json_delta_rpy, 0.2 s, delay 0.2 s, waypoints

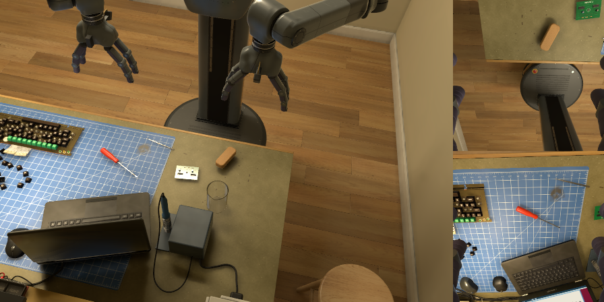R 566 -246 336, 0 0 -100, 0 100 0, 151, tips 22 -87 176, 22 87 176, -22 87 176, -22 -87 176. L 596 231 367, 0 0 -100, 0 -100 0, 151, tips 22 88 176, 22 -88 176, -22 -88 176, -22 88 176. Camera 1443 279 1188, -61 -9 -79, -20 98 5

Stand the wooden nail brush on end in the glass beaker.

{"right": {"position": {"x": -9.4, "y": -6.6, "z": -0.2}}, "left": {"position": {"x": 1.7, "y": -4.0, "z": -11.2}, "grip": 0.96, "thumb": {"thumb_x": 0.0, "thumb_y": -9.0, "thumb_z": 0.0}, "index": {"index_x": 0.0, "index_y": 9.0, "index_z": 0.0}, "middle": {"middle_x": 0.0, "middle_y": 9.0, "middle_z": 0.0}, "ring": {"ring_x": 0.0, "ring_y": -9.0, "ring_z": 0.0}}}
